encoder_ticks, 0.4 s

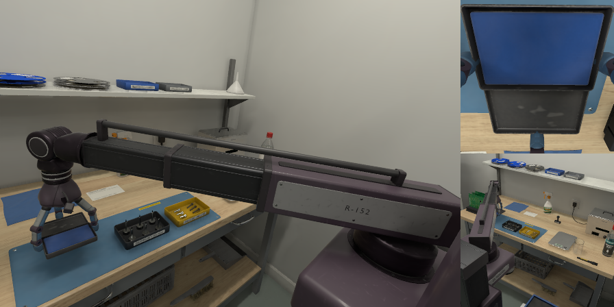R joints -37 181 171 0 -90 -24, 687 471 90, 0 0 -100, 49 87 0, 124, tips 0 -71 147, 60 35 147, -60 34 147. Torso joints 756. Camera 46 555 549, 63 -70 -34, -70 -70 13
1632,181,171,2045,1023,1775,124,0,-71,147,60,35,147,-60,34,147,756

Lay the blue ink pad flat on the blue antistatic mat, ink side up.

1632,181,171,2045,1023,1781,109,0,-63,149,49,28,149,-50,29,148,732
